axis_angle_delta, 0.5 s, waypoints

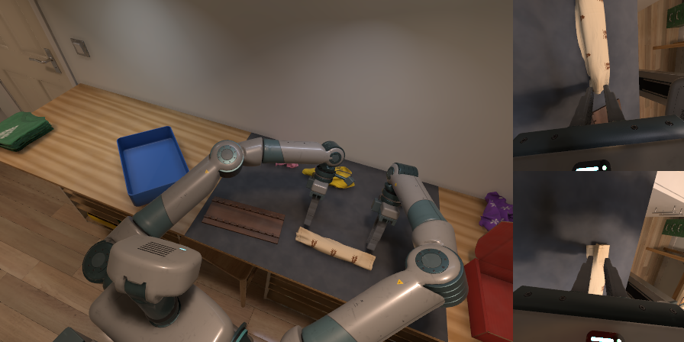R 600 -368 974, -44 -7 -89, -88 -13 45, 24. L 570 -147 974, -44 -6 -90, -89 -14 44, 23. Base. Camera -1 -242 1820, 59 33 -74, 52 -85 3

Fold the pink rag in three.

right position: 0.2 0.1 0.8; rotation: 0.14 -0.99 0.00 6.9
left position: 0.3 0.1 0.8; rotation: 0.10 -0.99 0.00 6.5
base: 0.0 0.0 0.0
